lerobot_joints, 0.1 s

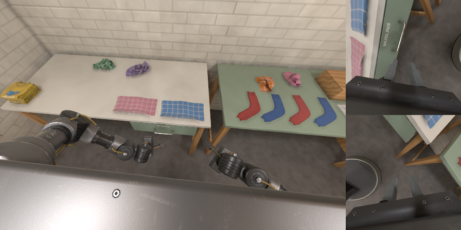R joints 2 38 -54 129 -7 -85 10, 330 -197 902, 42 0 -91, 78 -51 36, 30. L joints 47 29 -122 102 14 -70 19, 406 169 807, 58 -1 -82, -81 -8 -58, 32. Torso joints 915. Base. Head 6 57. Camera 120 7 1597, 54 5 -84, 10 -99 0
{"right_j1.pos": 1.7, "right_j2.pos": 37.7, "right_j3.pos": -54.1, "right_j4.pos": 128.6, "right_j5.pos": -7.4, "right_j6.pos": -85.3, "right_j7.pos": 10.2, "right_grip.pos": 28, "left_j1.pos": 47.4, "left_j2.pos": 29.2, "left_j3.pos": -122.3, "left_j4.pos": 102.1, "left_j5.pos": 14.0, "left_j6.pos": -70.0, "left_j7.pos": 19.1, "left_grip.pos": 29, "t1.pos": 915.0, "forward.pos": 0.0, "left.pos": 0.0, "turn_left.pos": 0.0, "pan.pos": 5.7, "tilt.pos": 57.2}

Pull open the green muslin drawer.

{"right_j1.pos": 1.6, "right_j2.pos": 37.7, "right_j3.pos": -54.0, "right_j4.pos": 128.6, "right_j5.pos": -7.3, "right_j6.pos": -85.2, "right_j7.pos": 10.1, "right_grip.pos": 28, "left_j1.pos": 45.9, "left_j2.pos": 25.7, "left_j3.pos": -121.1, "left_j4.pos": 92.1, "left_j5.pos": 12.6, "left_j6.pos": -64.8, "left_j7.pos": 18.7, "left_grip.pos": 31, "t1.pos": 915.0, "forward.pos": 0.1, "left.pos": 0.0, "turn_left.pos": 0.0, "pan.pos": 5.8, "tilt.pos": 57.3}
